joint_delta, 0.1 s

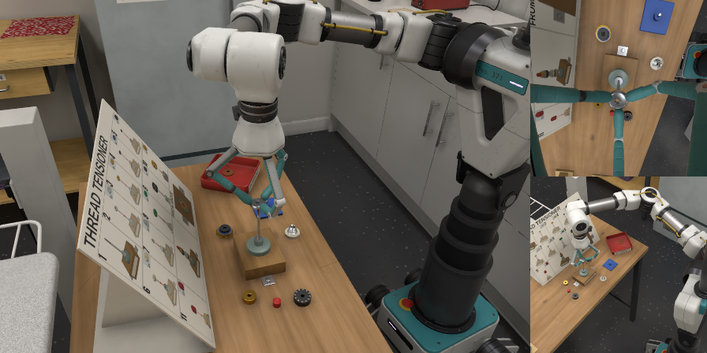R joints 107 24 -91 76 -82 95 82, 603 -33 118, 0 0 -100, -87 50 0, 22, tips 0 -17 165, 15 9 166, -15 9 166. Torso joints 272. Camera 867 518 640, -36 -73 -58, -90 44 1

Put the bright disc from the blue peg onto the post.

R499501500502499499502485t500515492i479488486m521488486
